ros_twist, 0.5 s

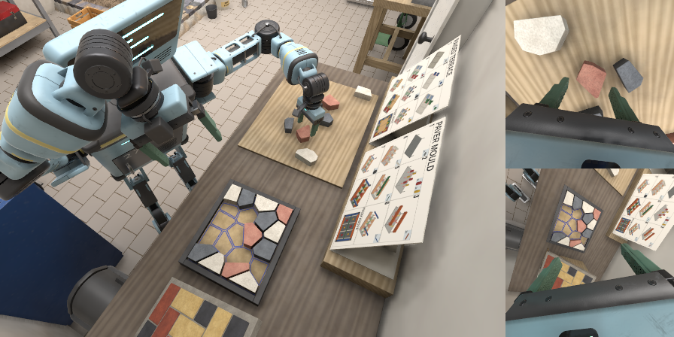R 471 12 495, 19 31 -93, 39 85 36, 110. L 342 544 76, 0 0 -100, -99 14 0, 75. Base. Camera 819 -101 927, -44 34 -83, 62 78 -1

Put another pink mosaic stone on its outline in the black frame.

right_twist: {linear: {x: 0.000, y: 0.000, z: 0.000}, angular: {x: 0.00, y: 0.00, z: 0.00}}
right_gripper: {position: 0.110}
left_twist: {linear: {x: 0.000, y: 0.002, z: -0.062}, angular: {x: 0.01, y: -0.01, z: -0.02}}
left_gripper: {position: 0.044}
cmd_vel: {linear: {x: 0.000, y: 0.000}, angular: {z: 0.000}}
